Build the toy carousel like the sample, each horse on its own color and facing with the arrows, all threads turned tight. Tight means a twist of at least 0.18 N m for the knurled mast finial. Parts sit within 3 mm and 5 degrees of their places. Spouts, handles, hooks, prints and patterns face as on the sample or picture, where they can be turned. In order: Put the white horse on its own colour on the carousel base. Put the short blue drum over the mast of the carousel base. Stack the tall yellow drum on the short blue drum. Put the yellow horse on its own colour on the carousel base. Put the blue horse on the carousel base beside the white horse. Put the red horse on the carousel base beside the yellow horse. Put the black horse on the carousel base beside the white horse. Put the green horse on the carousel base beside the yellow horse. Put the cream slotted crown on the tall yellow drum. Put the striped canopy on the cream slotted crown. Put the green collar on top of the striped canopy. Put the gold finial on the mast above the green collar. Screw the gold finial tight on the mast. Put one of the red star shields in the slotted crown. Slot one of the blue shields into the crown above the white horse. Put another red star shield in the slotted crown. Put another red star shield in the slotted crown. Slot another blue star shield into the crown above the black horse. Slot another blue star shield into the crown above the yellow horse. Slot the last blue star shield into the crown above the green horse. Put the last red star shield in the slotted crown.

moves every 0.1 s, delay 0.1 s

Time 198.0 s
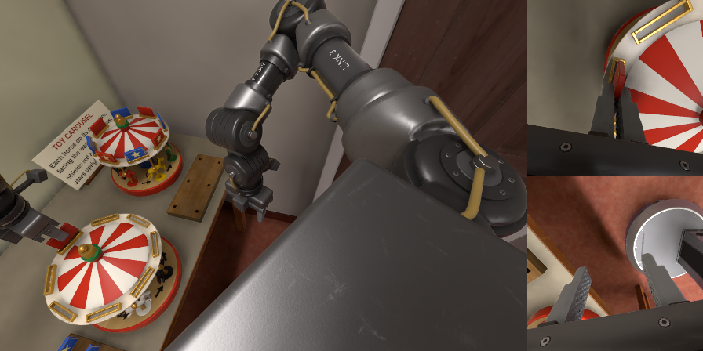C552 R491646332500600500585500447057e518545377 L378635310503600507592500460005e374546248

L500501499
hold
hold
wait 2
L499501499
L498503498
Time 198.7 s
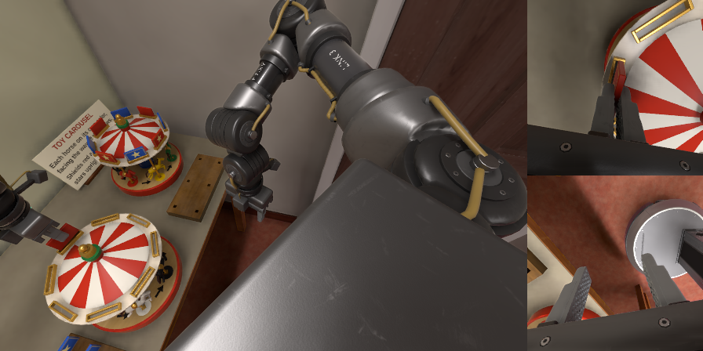C552 R491646332500600500585500447057e518545377 L378635310503600507592500460005e374546248

L498505497
L498505498499500501500
L499505499497500502500
L500505501496500502500
L501506501495500502500
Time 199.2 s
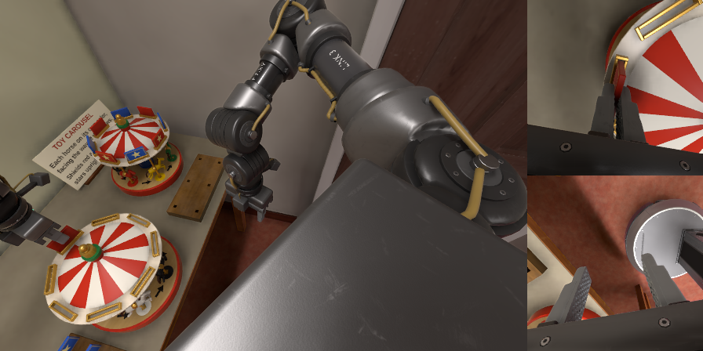C552 R491646332500600500585500447057e518545377 L377638309502600504592500460005e374547249

L501504501496500502500
hold
hold
hold
L500500500
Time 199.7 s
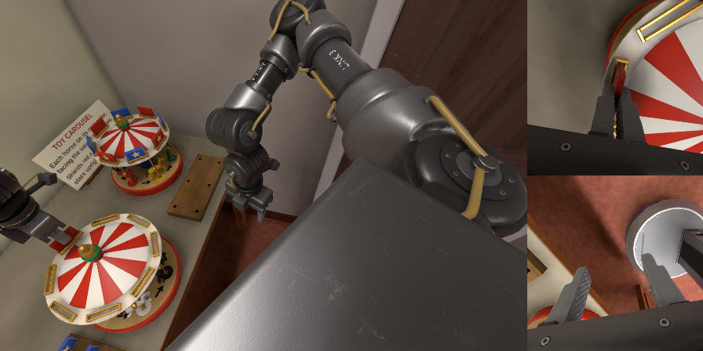C552 R491646332500600500585500447057e518545377 L378639310499600500592500460005e377547253

L500500500500500500513
hold
hold
hold
hold
hold
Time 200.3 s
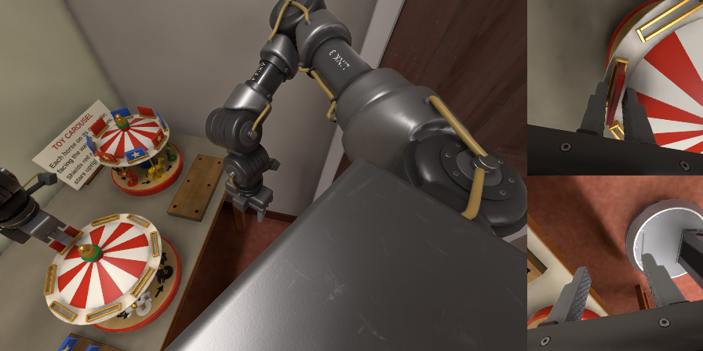C552 R491646332500600500585500447057e518545377 L378639310499600500592500460018e377548253

L500497500
L500486500
L501476495e496476493
L504474478e487472480
L508482457500499500500e476477463
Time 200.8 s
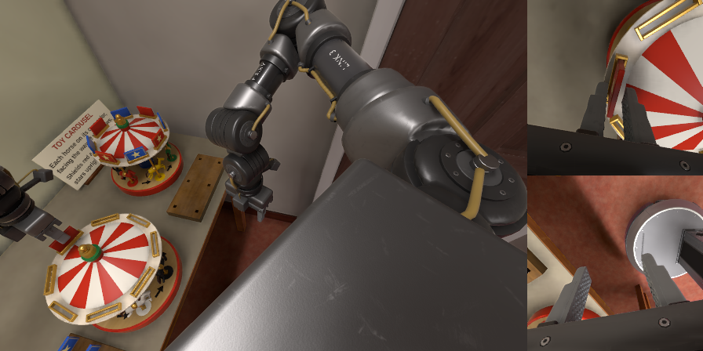C552 R491646332500600500585500447057e518545377 L378634309499600500592501460018e377544252

L510497440
L511510432500498499500
L512517429500498499500
L512519429499498499500
L513520429499498500500e481513449
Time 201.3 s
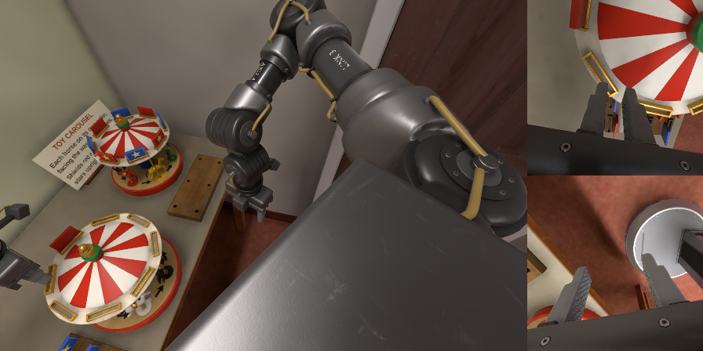C552 R491646333500600500585500447057e518545377 L382633283499600501592501462018e364540230

L513523430499497500500e484515450
L512530435e488522454
L510541445500498499500e492530461
L507556463500498499500e498546475
L506563485
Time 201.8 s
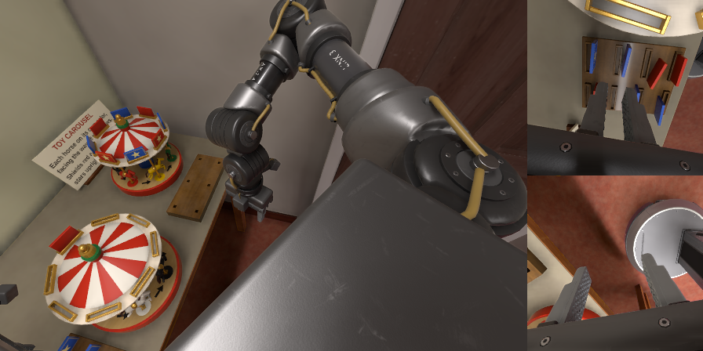C552 R491646332500600500585500447057e518545377 L388647251499600500594501465018e357550207

L509562505499499500500
L511552515
L509538514
L505527507
L502519502501499500500
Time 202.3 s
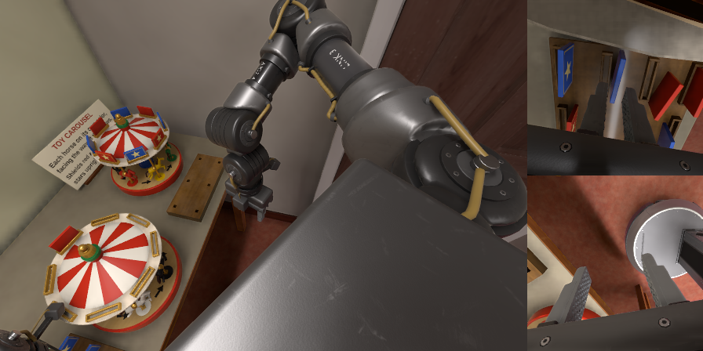C552 R491646332500600500585500447057e518545376 L392673250500600499594500467018e360571210

L500515499
L499511500
L500507500
L501503501
hold
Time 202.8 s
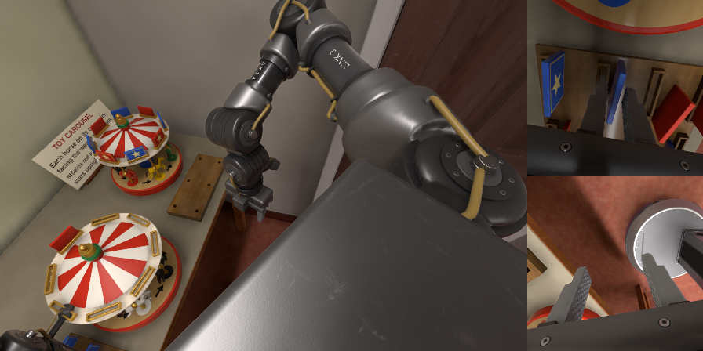C552 R491646332500600500585500447057e518545377 L392680251500600500595500468018e362576211

L500500500
hold
L499500500500500500482
L500500500
hold
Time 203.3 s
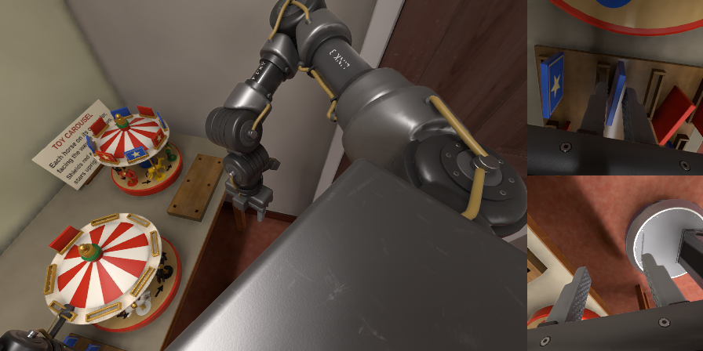C552 R491646332500600500585500447057e518545377 L392681251500600500595500468018e362576211

hold
hold
hold
hold
L499493499
L498482497e496485498
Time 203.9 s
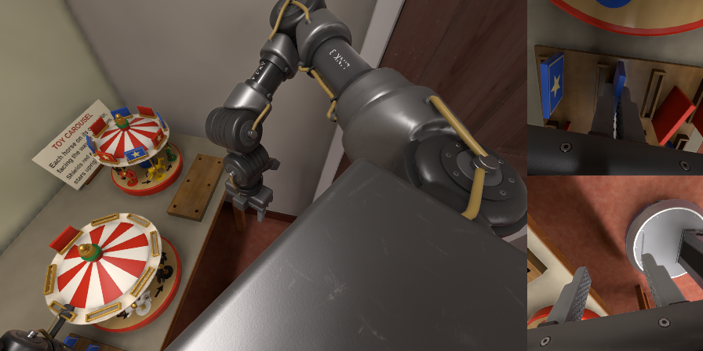C552 R491646332500600500585500447057e518545377 L392681251500600500595500468005e362576211

L494468492500504500500e492474491
L491457485500509500500e489467480
L491447486501516499500e489459477
L495439492502523499500
L504436503501527499500
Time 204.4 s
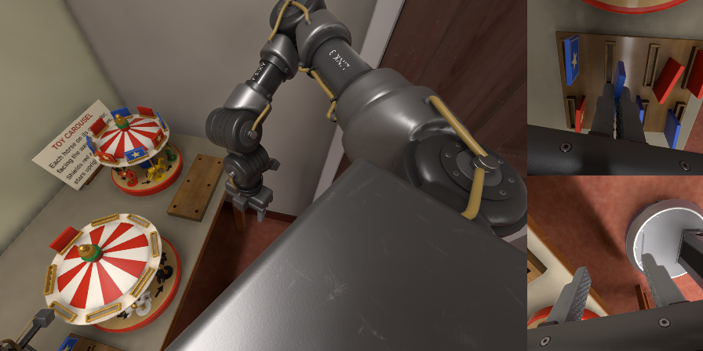C552 R491646332500600500585500447057e518545377 L390665247500600501591500458005e358564204

L513438513501528499500
L525447524501529498500
L534457533501529498500
L541468540501528498500e514475556
L544477543501526498500e520481562
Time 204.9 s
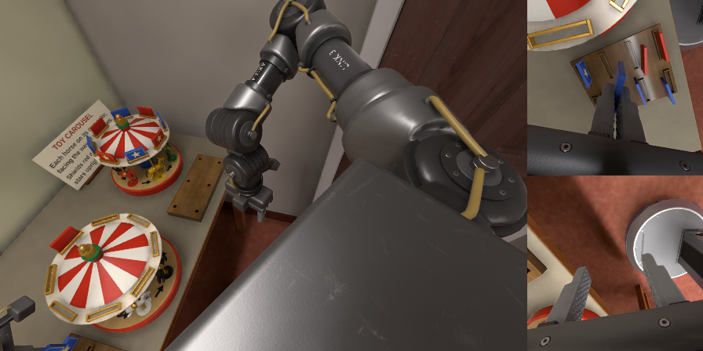C552 R491646332500600500585500447057e518545377 L395640252503600503566501425005e357545210

L541488539500520498500e520489556
L534499532500512499500
L521507521501505499500
L509511509
L501509501
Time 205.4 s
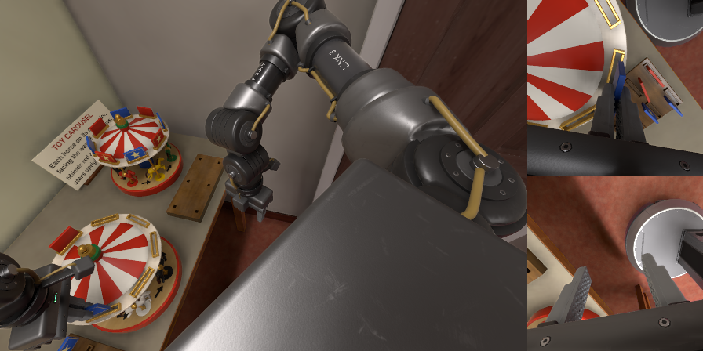C552 R491646332500600500585500447057e517545376 L414633270506600502537500407005e366541234

L499505498500500500500
hold
hold
hold
hold
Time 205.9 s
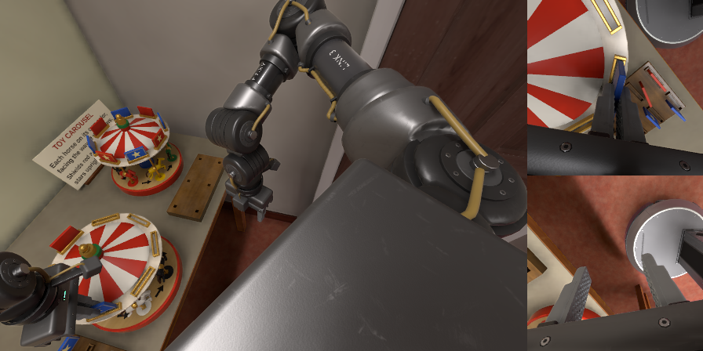C552 R491646332500600500585500447057e518545377 L415635271506600503537500407005e366543235

hold
L499501500
L499503500
L499504500
L498505500
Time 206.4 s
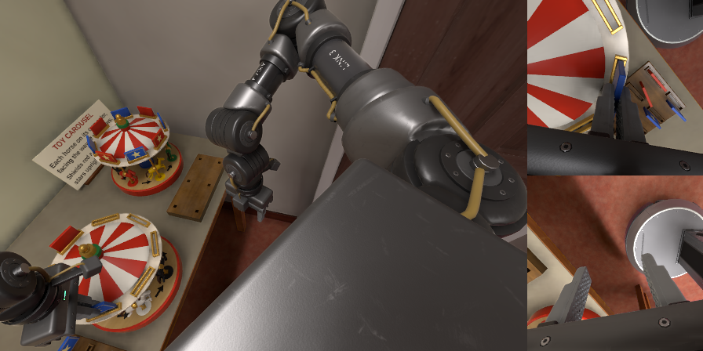C552 R491646332500600500585500447057e518545377 L415636271506600503537500407005e366544235

L499505500499500502500
L500506500498500504500
L502506500498500506500
L502505501499500505500
hold
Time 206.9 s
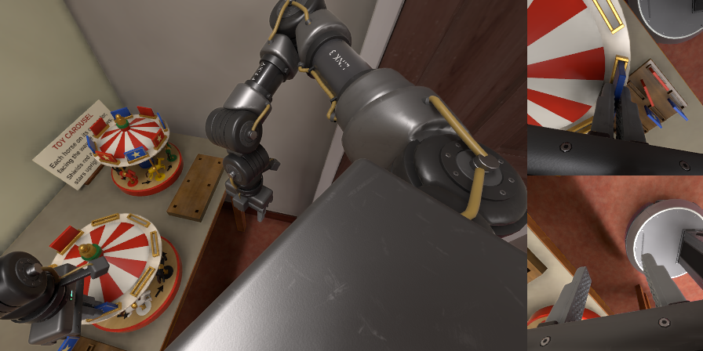C552 R491646332500600500585500447057e518545377 L414638271502600501537500407005e368545239

hold
L499500500500500500500
hold
L500500500500500500513
hold
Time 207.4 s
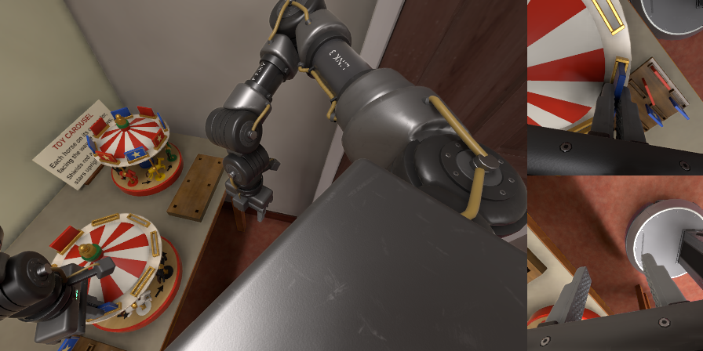C552 R491646332500600500585500447057e518545377 L415639271500600500537500407005e369545241

hold
hold
L500498499
L500489499e502481501
L500479498500499500500e502469499
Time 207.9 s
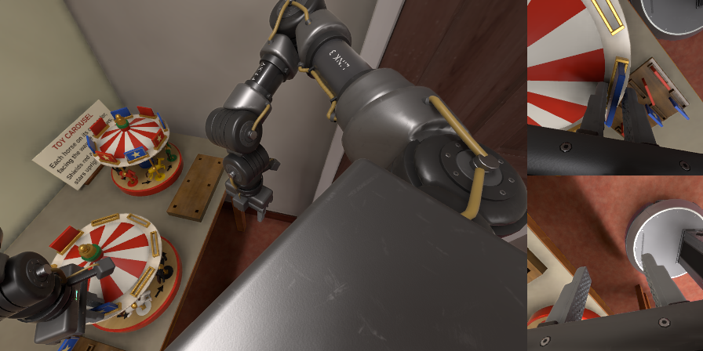C552 R491646332500600500585500447057e518545377 L415639271500600500537500407018e369545241

L502477486500496500500e499469493
L505484471500490500500
L506506456500478500500
L505529451500468500500
L505549455499462499500
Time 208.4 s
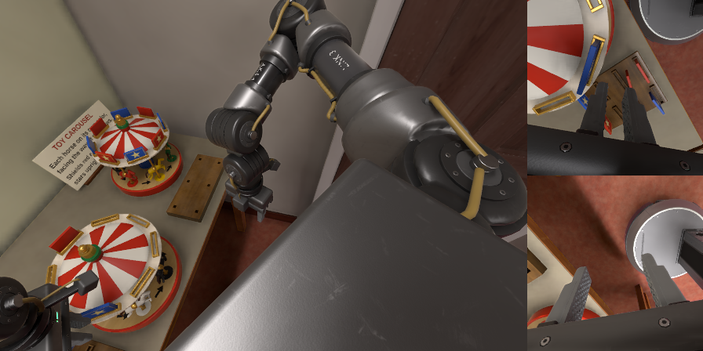C552 R491646332500600500585500447057e517545377 L416634259499600501554501416018e368536237

L504557465499461499500
L503563474500460500500
L503565480500462501500
L502560485500471500500
L501551489500482500500
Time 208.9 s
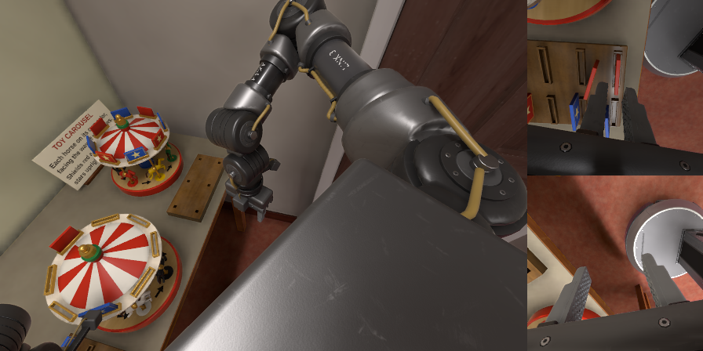C552 R491646332500600500585500447057e518545377 L418663245500600500594500465018e365564231

L500538494
L500526498
L500517501
L501513501
L501510500500500500500
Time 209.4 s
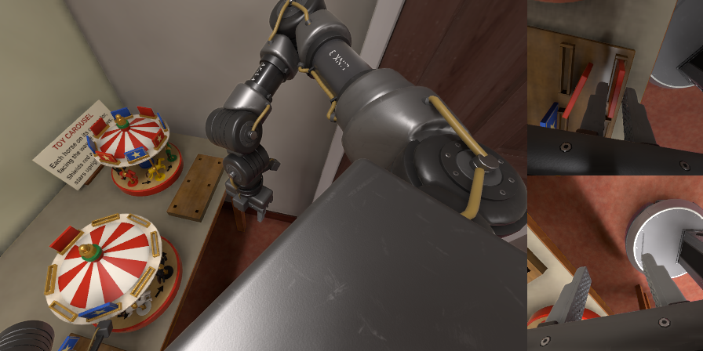C552 R491646332500600500585500447057e518545377 L418679243500600500597500476018e367580224

L500507500
L500504500
hold
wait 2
L500500500500500500482
hold
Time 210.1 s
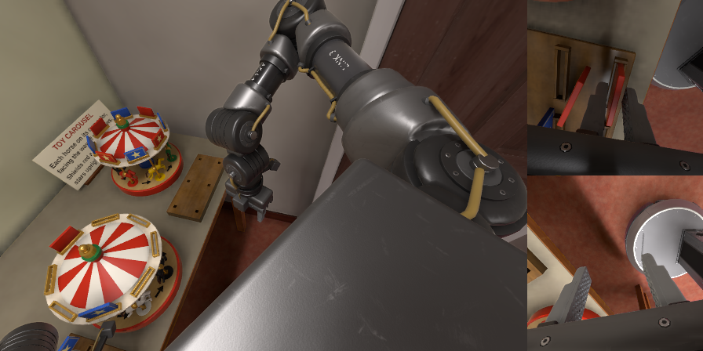C552 R491646332500600500585500447057e518545377 L418681243500600500597500476018e367583223

hold
hold
hold
hold
L500494500
L500484500
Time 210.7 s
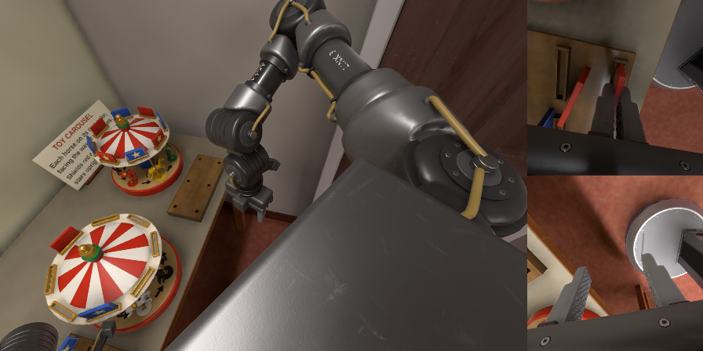C552 R491646332500600500585500447057e518545377 L418681243500600500597500476005e367583223

L502468503
L505454506501501500500e498464523
L511446514501503500500
L517444523501505500500
L524447532501505499500
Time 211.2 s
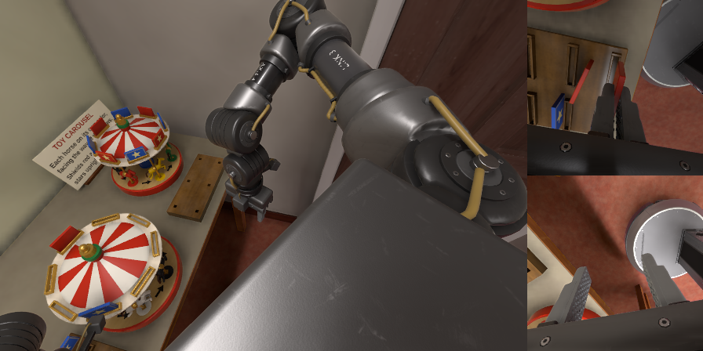C552 R491646332500600500585500447057e518545377 L420668244500600501597500475005e366570231

L530453539502505499500
L531459544502505499500
L529462548502506499500
L519464552502506499500
L506465554502505499500e513465512
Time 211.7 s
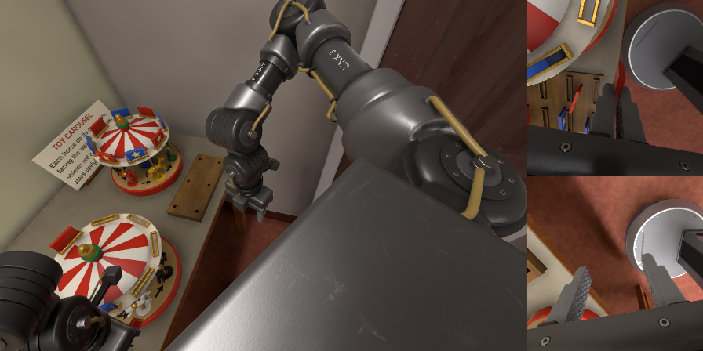C552 R491646332500600500585500447057e518545377 L432644262501600504594500467005e377550253

L493474550502504499500e505473502
L487488542
L487502528
L492510513
L498510503
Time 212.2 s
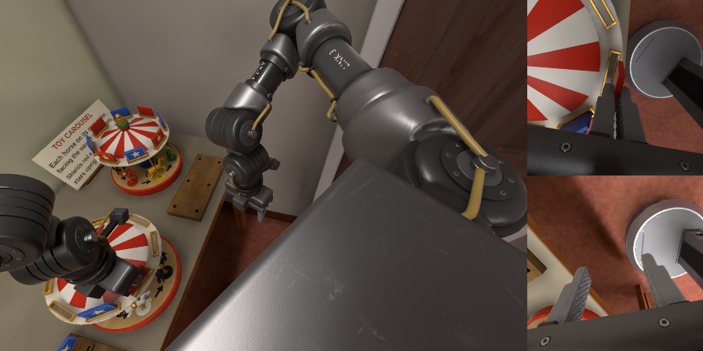C552 R491646332500600500585500447057e518545377 L432632286503600506592500460005e381539256

hold
hold
L500500500
hold
hold
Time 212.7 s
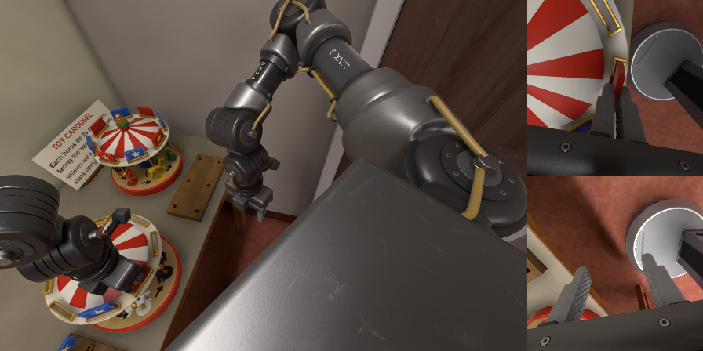C552 R491646332500600500585500447057e518545377 L431635287502600506592500460005e380542256

L500501500
L499503500
L499504499
L499505497
L499505498498501501500
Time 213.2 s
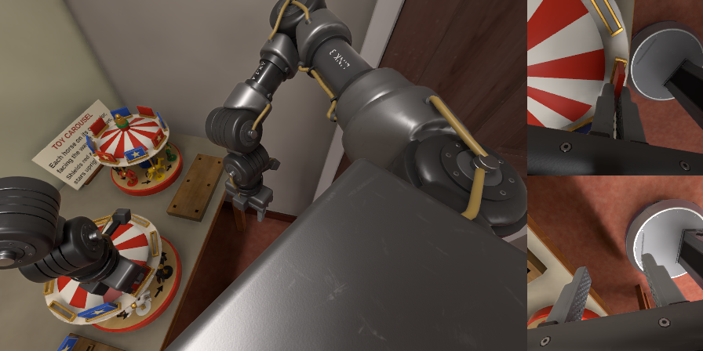C552 R491646332500600500585500447057e518545377 L431636287503600506592500460005e380543256

L499507499496501502500
L500500500500500500500
hold
hold
hold
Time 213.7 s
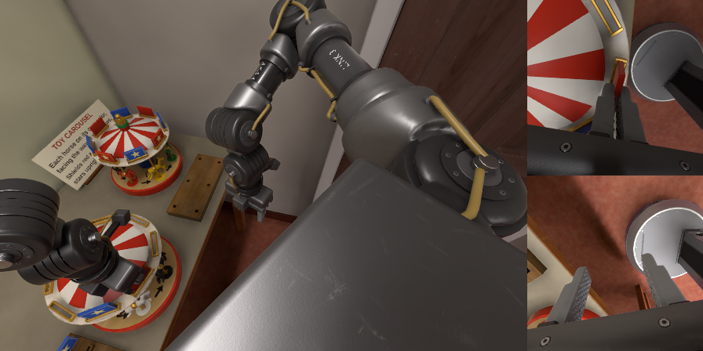C552 R491646332500600500585500447057e518545377 L431636287503600507592500460005e380543255

hold
hold
L500497500
L499495500
L499495500
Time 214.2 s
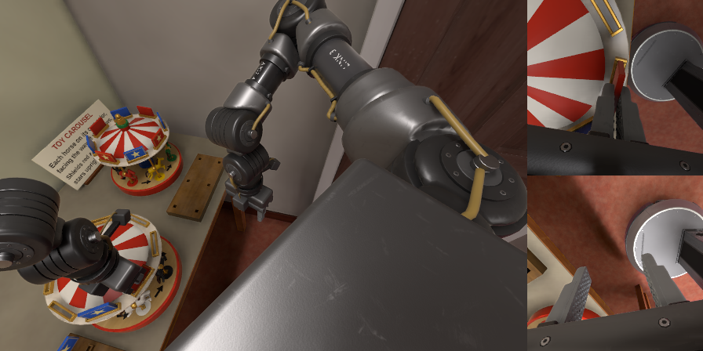C552 R491646332500600500585500447057e518545377 L431635287503600507592500460005e380543255

hold
hold
hold
L501501500
L501503499
L500505499
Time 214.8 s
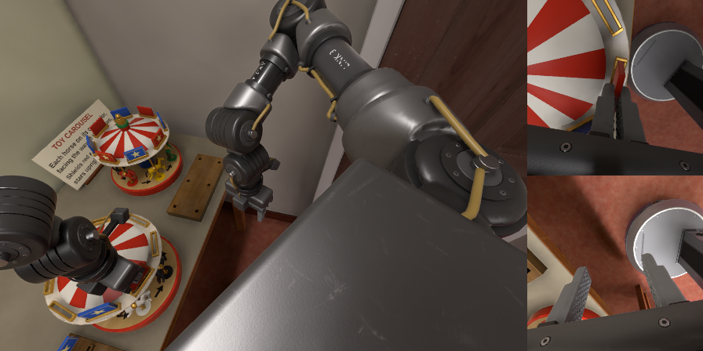C552 R491646332500600500585500447057e518545377 L431635287503600507592500460005e380542255

L499505498
L499505498498501500500
L500506499497501501500
L500508500495500502500
L499501499500500500500
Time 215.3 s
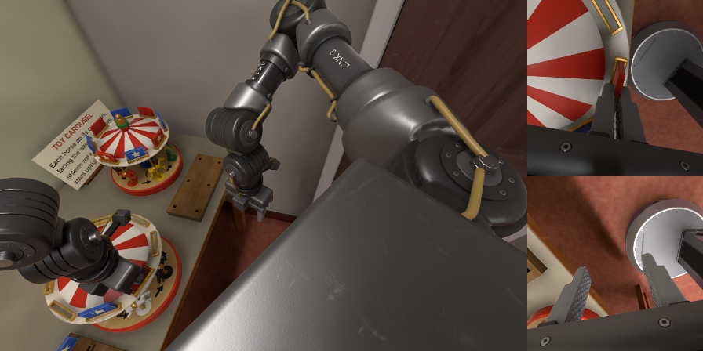C552 R491646333500600500585500447057e518545377 L430636287502600506592500460005e380543256

hold
hold
hold
hold
hold
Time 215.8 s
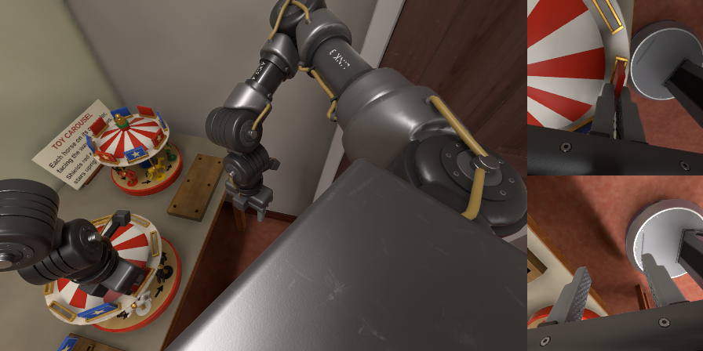C552 R491646332500600500585500447057e518545377 L431636286503600506592500460005e380543255

L500500499
L500502499
hold
L500502499
L500502499
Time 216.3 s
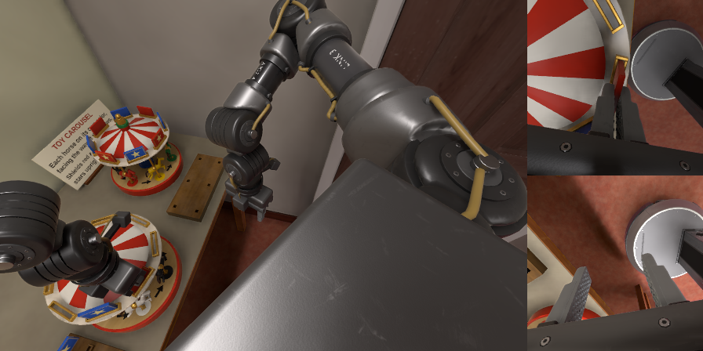C552 R491646332500600500585500447057e518545377 L431637286503600506592500460005e380544255

hold
L500502499
hold
hold
hold
L500502499
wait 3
L499501498
L498501499
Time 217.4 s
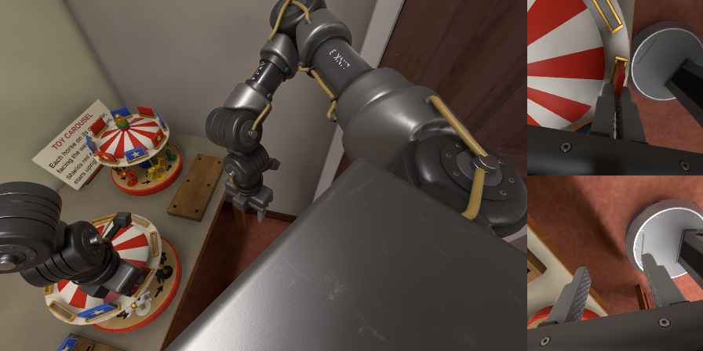C552 R491646332500600500585500447057e518545377 L430637286503600507592500460005e380544255

L499502500
hold
L500502500
L500501501
L501502500
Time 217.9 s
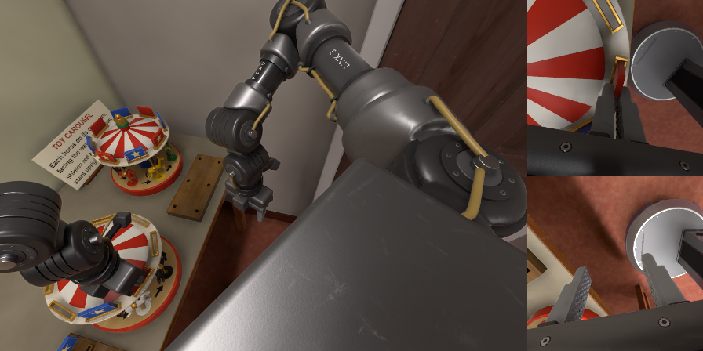C552 R491646332500600500585500447057e518545377 L430637286503600506592500460005e379544255

hold
hold
L502501499
L502501498
L501501498
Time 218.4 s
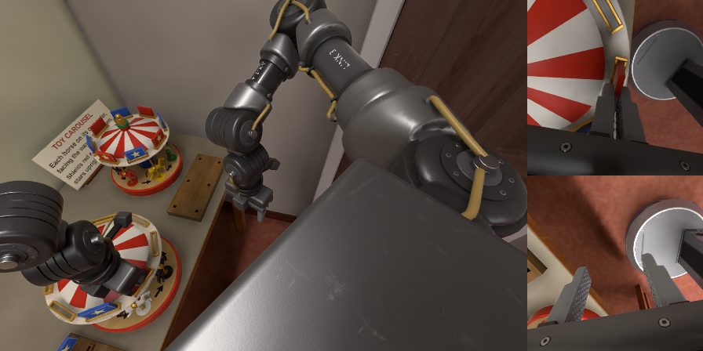C552 R491646332500600500585500447057e518545377 L431637286502600506592500460005e380544256

L500502498
L499502498
L499501497
L498502497
L497502498
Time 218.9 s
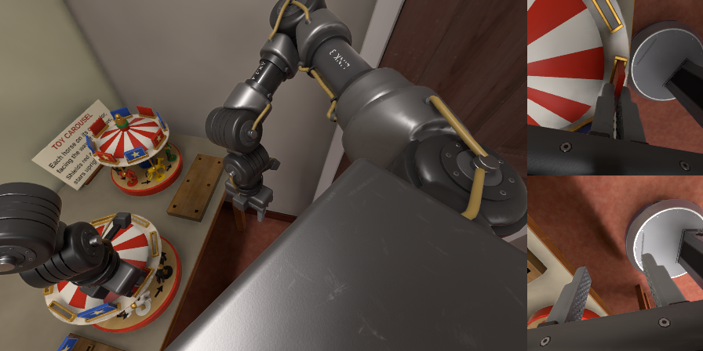C552 R491646332500600500585500447057e518545377 L430637286503600507592500460005e379544255

hold
L496502499
hold
L495502500
L496502501
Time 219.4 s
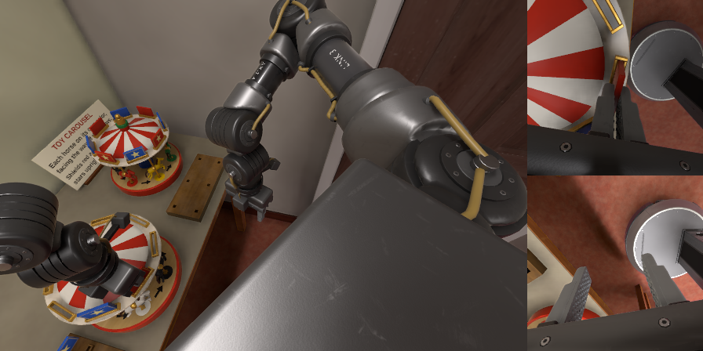C552 R491646332500600500585500447057e517545377 L430637286504600507592499460005e378545254

L497502501
L497502502
L498502502
L499502502
L500502501
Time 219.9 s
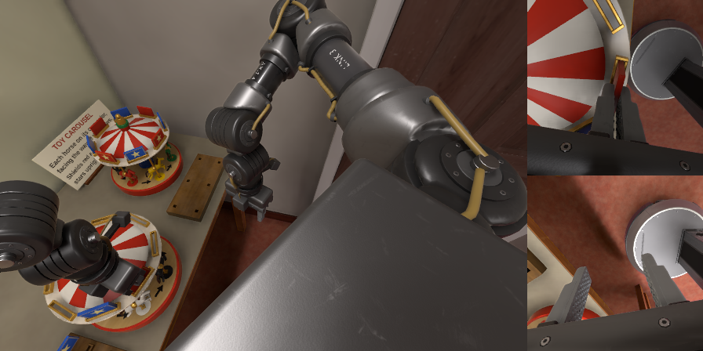C552 R491646333500600500585500447057e518545377 L430637286504600506592499460005e379545255

L500502501501501500500
L500501500501501500500
L501501500
L501502501
hold
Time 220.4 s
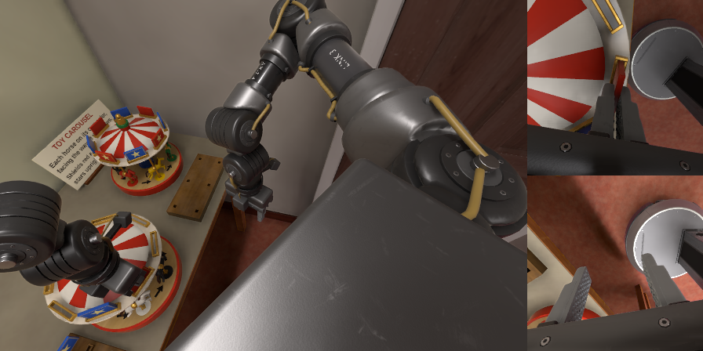C552 R491646332500600500585500447057e518545377 L430637286503600506591500459005e379545255

L502501501
L503501500
hold
L503502499
L504502498
